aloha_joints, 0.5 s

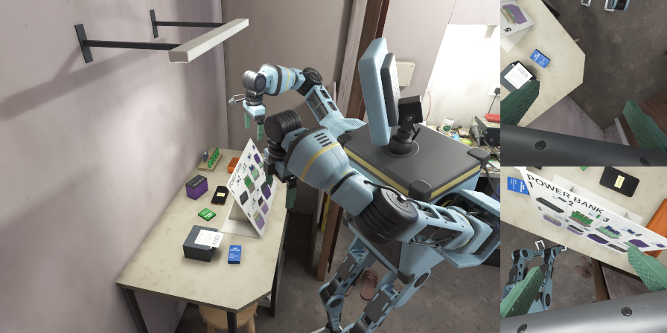R joints 27 119 7 108 123 -98 19, 319 -469 429, 0 0 -100, 0 -100 0, 110. L joints 128 -1 -77 69 -72 109 -104, 429 -56 447, 0 0 -100, 0 100 0, 110. Torso joints 488. Base. Camera 775 524 973, -34 -77 -55, -91 41 -1
[2.233, -0.020, -1.348, 1.205, -1.248, 1.898, -1.816, 1.00, 0.463, 2.070, 0.119, 1.877, 2.145, -1.718, 0.330, 1.00, 0.488, 0.000, 0.000, 0.000]

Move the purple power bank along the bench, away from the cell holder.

[2.233, -0.017, -1.348, 1.209, -1.247, 1.898, -1.815, 1.00, 0.463, 2.072, 0.121, 1.878, 2.147, -1.718, 0.332, 1.00, 0.488, -0.001, -0.082, 0.039]
